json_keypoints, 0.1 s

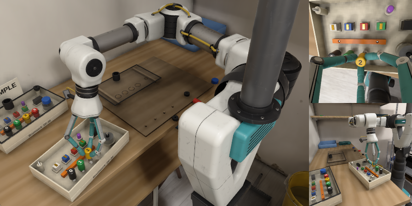R 387 142 78, -4 20 -98, -33 -93 -18, 18, tips 0 -13 199, 14 9 199, -13 8 199. Base. Camera -127 376 711, 54 -55 -64, -71 -70 0
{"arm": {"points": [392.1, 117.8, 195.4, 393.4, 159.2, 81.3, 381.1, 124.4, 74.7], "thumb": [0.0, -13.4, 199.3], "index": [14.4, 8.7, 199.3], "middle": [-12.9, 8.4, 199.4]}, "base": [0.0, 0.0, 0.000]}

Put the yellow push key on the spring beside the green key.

{"arm": {"points": [392.9, 117.0, 188.7, 392.1, 151.3, 73.1, 384.7, 130.3, 69.2], "thumb": [0.0, -6.7, 197.5], "index": [4.5, 4.3, 196.3], "middle": [-3.9, 2.2, 196.5]}}
